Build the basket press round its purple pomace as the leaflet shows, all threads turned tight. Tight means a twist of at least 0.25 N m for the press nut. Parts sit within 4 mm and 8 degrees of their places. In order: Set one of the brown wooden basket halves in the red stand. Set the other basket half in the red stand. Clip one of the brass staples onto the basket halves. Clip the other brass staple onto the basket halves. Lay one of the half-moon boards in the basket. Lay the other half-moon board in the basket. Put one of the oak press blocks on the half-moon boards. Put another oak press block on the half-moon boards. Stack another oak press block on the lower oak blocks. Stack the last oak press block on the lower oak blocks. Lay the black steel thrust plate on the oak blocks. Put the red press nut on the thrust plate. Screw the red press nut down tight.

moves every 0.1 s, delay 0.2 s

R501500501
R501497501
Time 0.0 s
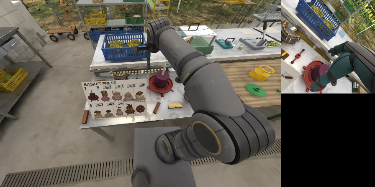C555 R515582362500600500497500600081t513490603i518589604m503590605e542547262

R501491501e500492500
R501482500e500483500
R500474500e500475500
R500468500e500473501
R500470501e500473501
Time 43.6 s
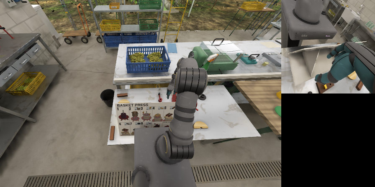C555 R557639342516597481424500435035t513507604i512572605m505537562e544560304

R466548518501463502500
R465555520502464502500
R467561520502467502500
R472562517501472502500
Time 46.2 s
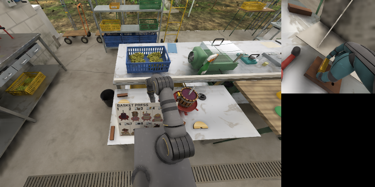C555 R535691354520598500499501400027t513512604i513567605m505537562e532591325

Ri500494500
Rt500506499i501493499
Rt502521495i503479494m500500498
Rt503535487i505466485m500500497
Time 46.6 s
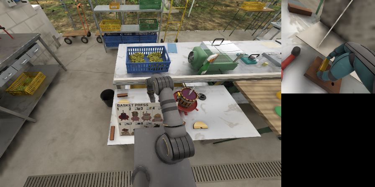C555 R535691354520598500499501400022t513515605i512562606m505537562e532591325

Rt504539484i506463482
R501498500t504540482i505462481m500500497
R501487500i505462481
R501475500500501500500i506462481m500500497
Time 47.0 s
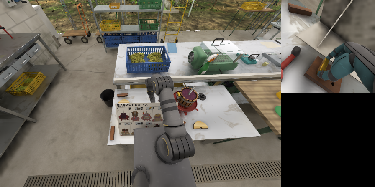C555 R535691354520598500499501400019t513517604i513560605m505537559e532591325

R505467499500505500500
R512465499500511500500
R523461498500521500500t506539482m500500498
R532456498500530500500
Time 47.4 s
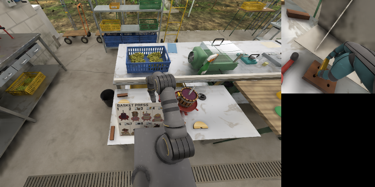C555 R536683354520598500496501400019t512517604i513561605m505537556e533586323

R539452497500536500500
R542451497500539500500m500501498
R544452497499540500500
R544453497499540500500
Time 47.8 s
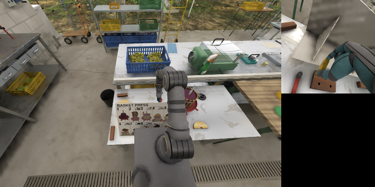C555 R546668353519598494461501408019t513517604i513561605m505537555e541577319

R545454497499540501500
R546455497500540500500e523486483
R549456498500540500500e522489484
R552458498500540500500e522492486
